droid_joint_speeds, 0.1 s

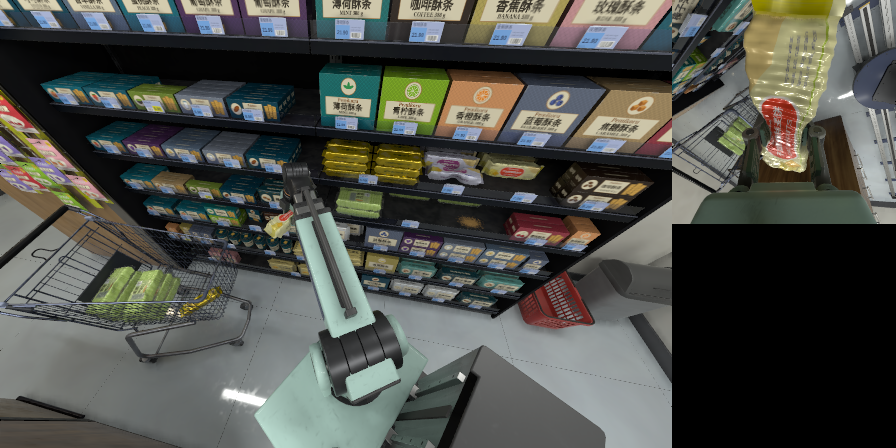R joints 28 100 22 21 10 -89 -119, 544 -213 1019, 24 7 -97, -97 -3 -25, 35. Torso joints 663. Base. Camera 8 112 1651, 45 -49 -75, -74 -67 0

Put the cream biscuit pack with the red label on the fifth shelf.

[0.50, 0.14, -0.020, -0.020, 0.08, -0.13, -0.21, 0.65, 0.000, 0.000, 0.000, 0.00]
